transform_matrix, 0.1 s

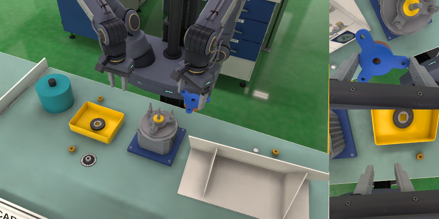R 381 -67 168, 0 1 -100, 0 -100 -1, 36. L 388 202 223, 0 0 -100, -49 -87 0, 85. Base. Camera 1066 334 916, -64 -21 -74, -36 93 4
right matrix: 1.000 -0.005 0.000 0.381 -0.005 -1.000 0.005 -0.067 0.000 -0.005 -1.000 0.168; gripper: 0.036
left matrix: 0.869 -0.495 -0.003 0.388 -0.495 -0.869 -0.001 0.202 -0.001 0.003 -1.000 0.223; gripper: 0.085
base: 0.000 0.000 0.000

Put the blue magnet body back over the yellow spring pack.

right matrix: 1.000 0.004 -0.001 0.365 0.004 -1.000 0.005 -0.114 -0.001 -0.005 -1.000 0.145; gripper: 0.035
left matrix: 0.869 -0.496 0.001 0.410 -0.496 -0.869 -0.002 0.156 0.002 0.001 -1.000 0.234; gripper: 0.075
